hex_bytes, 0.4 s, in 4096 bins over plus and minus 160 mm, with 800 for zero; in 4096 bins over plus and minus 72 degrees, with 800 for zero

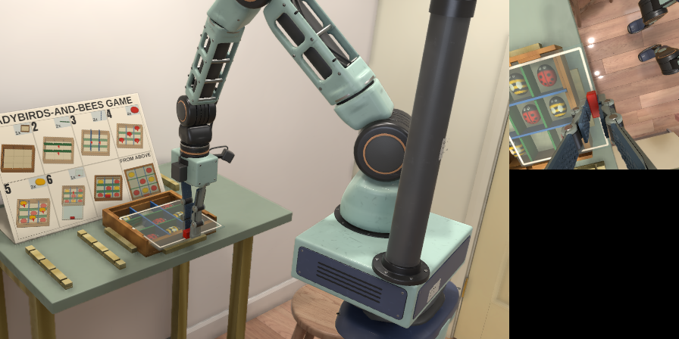R -92 670 1240, 0 100 0, 68 -1 -73, 15. Camera 731, 3 38 92, 100 -8 0

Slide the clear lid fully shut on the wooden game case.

80466D800800800800FFF
